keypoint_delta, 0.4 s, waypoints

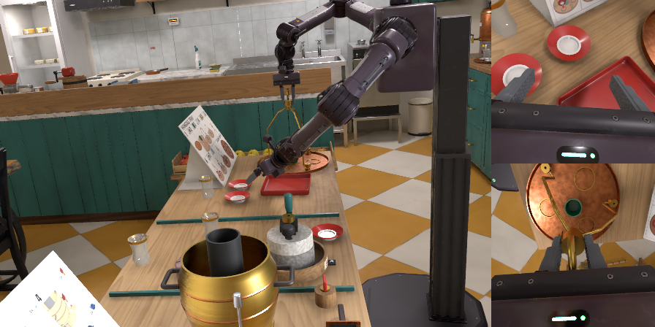R 146 371 1986, 0 100 0, -99 0 14, 32. L 1 582 1665, -53 62 58, 74 -1 67, 110. Base. Camera 651, -3 30 95, 100 10 0

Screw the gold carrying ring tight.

R499500500479499476523499522 L500500500 B500500500
